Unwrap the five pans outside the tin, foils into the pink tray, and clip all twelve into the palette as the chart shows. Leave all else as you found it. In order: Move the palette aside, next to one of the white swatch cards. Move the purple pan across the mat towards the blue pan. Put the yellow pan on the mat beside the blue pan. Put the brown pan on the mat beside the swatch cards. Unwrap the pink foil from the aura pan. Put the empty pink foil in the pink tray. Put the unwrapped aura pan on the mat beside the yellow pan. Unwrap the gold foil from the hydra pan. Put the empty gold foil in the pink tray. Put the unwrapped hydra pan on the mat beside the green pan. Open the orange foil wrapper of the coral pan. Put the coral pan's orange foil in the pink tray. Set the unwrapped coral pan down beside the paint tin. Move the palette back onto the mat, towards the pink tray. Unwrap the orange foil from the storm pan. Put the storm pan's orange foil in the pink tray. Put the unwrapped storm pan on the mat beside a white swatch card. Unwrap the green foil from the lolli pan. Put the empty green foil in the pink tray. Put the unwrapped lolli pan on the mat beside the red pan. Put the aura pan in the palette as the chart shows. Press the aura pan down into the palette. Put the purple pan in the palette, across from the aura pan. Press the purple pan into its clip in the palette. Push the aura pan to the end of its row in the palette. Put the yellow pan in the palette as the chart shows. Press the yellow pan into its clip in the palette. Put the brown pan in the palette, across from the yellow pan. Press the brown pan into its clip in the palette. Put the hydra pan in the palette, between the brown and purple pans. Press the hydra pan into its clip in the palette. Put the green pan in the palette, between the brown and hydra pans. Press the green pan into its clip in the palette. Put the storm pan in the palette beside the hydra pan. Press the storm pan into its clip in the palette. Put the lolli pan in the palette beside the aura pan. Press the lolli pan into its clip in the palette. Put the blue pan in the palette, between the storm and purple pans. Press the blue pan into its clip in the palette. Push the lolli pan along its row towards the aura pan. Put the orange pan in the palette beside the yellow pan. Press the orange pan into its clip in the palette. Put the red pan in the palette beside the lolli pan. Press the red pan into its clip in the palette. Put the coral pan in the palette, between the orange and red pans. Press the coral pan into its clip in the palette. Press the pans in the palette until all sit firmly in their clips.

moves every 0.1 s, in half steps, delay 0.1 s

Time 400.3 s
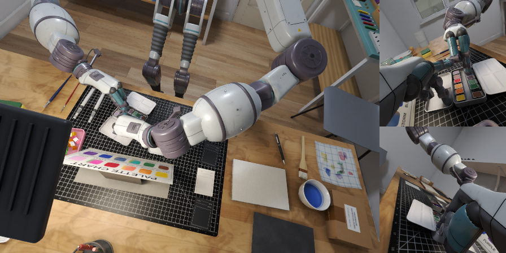C561 R465657350547582468566443452000t530554600i526560654m508555593e364627475 L470658325484596522595521478000t582394604i531451649m508445593e598587358

R499504498i500499500 Lt449561487
R497504499e494494497 Lt449561487i495506497
R496504500e493494499 Lt448561487
R496504500 Lt446562486
R496504500 Lt452556491
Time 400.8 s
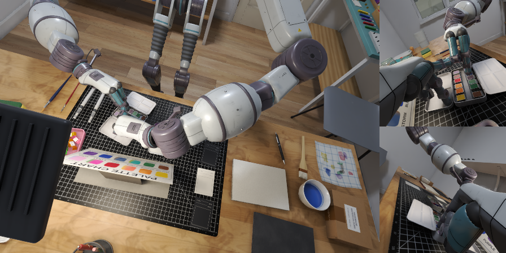C561 R465657350547582468566443452000t530554600i526561654m509555593e363626475 L471658325484596522595521478000t583393603i531451650m508445593e598587358

R496504500i500498499 Lt457550494
Lt460548493
Ri500497499 Lt458549491
R498504501i500498500 Lt456551494
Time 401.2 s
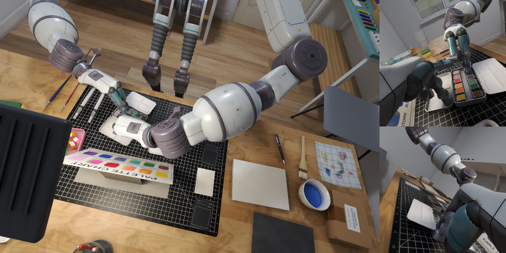C561 R464657350547582468566443452000t530554600i526560654m509555593e363626475 L471658325484596522595521478000t583394604i531451649m508445593e598587358

Lt457549497i494506496
Ri500497499 Lt457549496i495505496
Ri500498499 L501510502t457549497i493499499
Lt456550496i493498500
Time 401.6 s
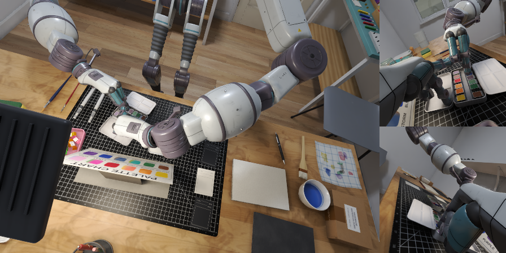C561 R464657350547582468566443452000t530555600i526561654m509555593e363626475 L470658326484596522595521478000t583393603i531452649m508445593e598587358

R499506498i501496499 Lt455551496i494500500
R499508498i500497499 Lt457550497i494498501
R497508499 Lt457550496
R496508502i500496499 Lt457550496
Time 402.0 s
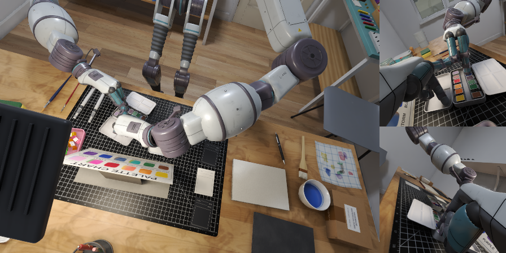C561 R464657350547582468566443452000t530554600i526561654m509555593e363626475 L471658326484596522595521478000t583393603i527449650m508445593e599587358

Lt457551496
R496508500i501495498 L499510498t454553494i494498500
R496508500i501495498 Lt454553494
Lt455552495
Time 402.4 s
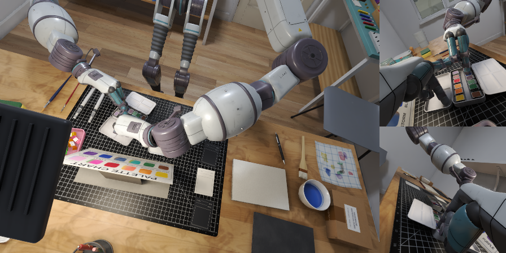C561 R464657350547582468566443452000t530555600i526561654m509555593e363626476 L471658326484596522595521478000t583393603i527448650m508445593e599587358

Ri500496499 Lt455552495i495498501
Ri500497499 Lt455552495i496498501
R498508501 Lt453555493i496499501
Ri501496498 Lt453555493
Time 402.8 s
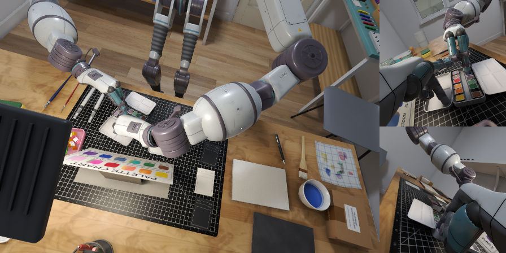C561 R463657350547582468566443452000t530554600i526560654m509555593e363626476 L471658326484596522595521478000t583393603i527448650m508445593e599587358

Lt454554494i497498501
Lt454553494
Ri500497499 Lt454554494i497498501
Lt451555493
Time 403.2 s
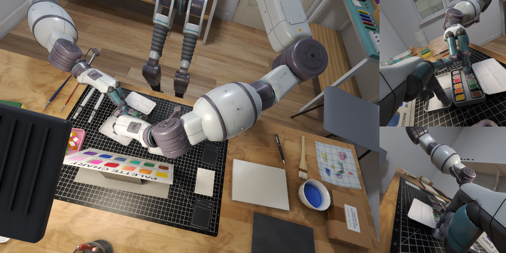C561 R463657350547582467566443452000t530554600i526560654m509555593e363626476 L471658326484596522595521478000t583393603i527447651m508445593e599587358

L498510501t451556492i497498500
Ri500496498 Lt452554494
Lt453554493
Ri500497499 Lt452554494i497495501
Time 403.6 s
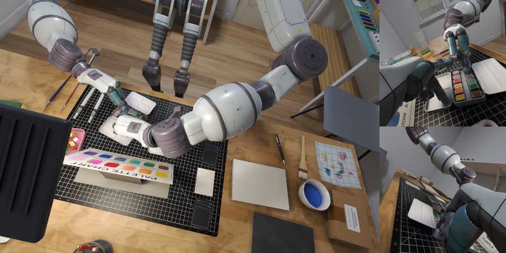C561 R463657351547582468566443452000t530554600i526560654m509555593e363626476 L471658326484596522595521478000t583393603i527445652m508445593e599587358

R497504499i500497498 L500504500t450556493
R497500499i500498499 L500494500t450556492i497494501
R500492500i500497498 L494490494t452554494i497497500
R500486500i500498499 L490490482t452554493i498494501
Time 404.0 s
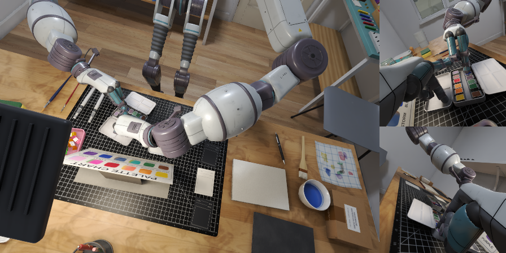C561 R463657350547582468566443452000t529554600i526559653m509555593e362626476 L471658326484596522595521478000t583393603i526441653m508445593e599587358

R504486498i499500500 L486494475t452554494i498493502
R511492496498504501500i500502501 L486500471t452554494i499493501
R526498490 L487504477t450556492
R540502482 L494512489t450556492e488500495
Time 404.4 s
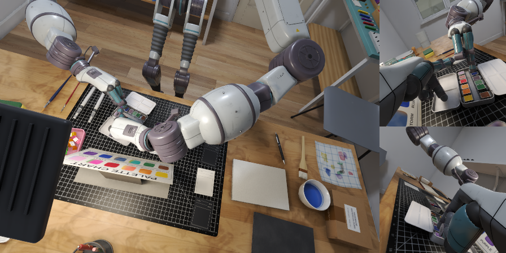C561 R464655350547582467566443451000t530554600i526559653m509555593e362625475 L468656321484596522595521478000t583393603i525436655m508445593e595587356

R546502475i500499500 L499514498t451555493i500497500
R546502477 L500514500t452554493
R534502483 L500510500t451554493
R520504491 L501512502t450556492
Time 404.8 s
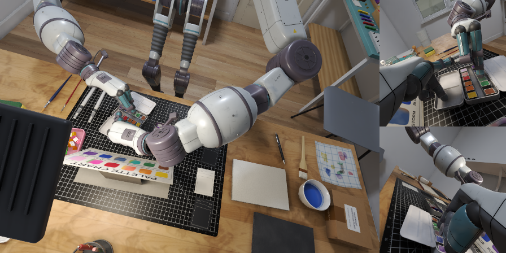C561 R473655346546582467566443451000t530554600i526560654m509555593e367629469 L468658320484596522595521478000t583393603i526436655m508445593e593588356

R507506496 L501514502t449556492i499498500
Lt451555493
Lt451554493i500499500
Lt451555492i500499500
